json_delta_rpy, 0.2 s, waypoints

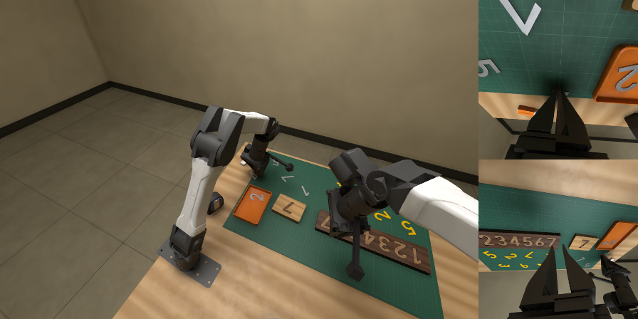R 261 -43 140, 28 16 -95, -41 91 3, 16. L 462 256 14, 3 20 -98, -99 10 -1, 6. Camera -88 41 649, 63 36 -68, 49 -87 0

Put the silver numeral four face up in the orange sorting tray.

{"right": {"position": {"x": 0.1, "y": 0.2, "z": 0.1}}, "left": {"position": {"x": -1.2, "y": 0.2, "z": 0.6}, "rotation": {"roll": 0.1, "pitch": 0.3, "yaw": 0.0}, "grip": 0.00}}
